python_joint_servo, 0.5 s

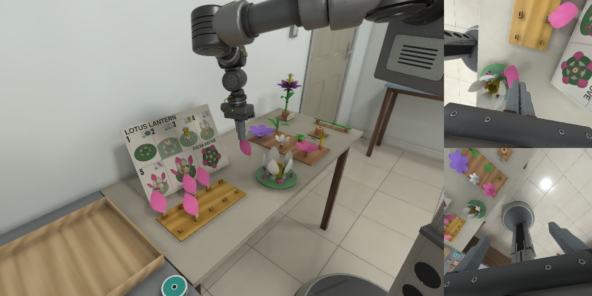R joints 138 28 -94 133 -71 43 -147, 341 -157 614, 0 0 -100, -20 -98 0, 110. L joints 73 44 -99 86 -73 0 65, 466 351 189, -19 -8 -98, 90 39 -20, 1. Torso joints 928. Base. Camera -318 726 623, 82 -31 -49, -35 -94 0
right.servo_j([2.409, 0.482, -1.636, 2.330, -1.242, 0.755, -2.560])
right.gripper.move(0.110)
left.servo_j([1.269, 0.774, -1.733, 1.500, -1.269, -0.001, 1.128])
left.gripper.move(0.001)
torso.move(0.928)
base.move(0.000, 0.000, 0.000)

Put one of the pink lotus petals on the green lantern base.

right.servo_j([2.408, 0.480, -1.636, 2.328, -1.242, 0.755, -2.560])
left.servo_j([1.403, 0.516, -1.888, 1.354, -1.219, 0.135, 1.223])
left.gripper.move(0.000)
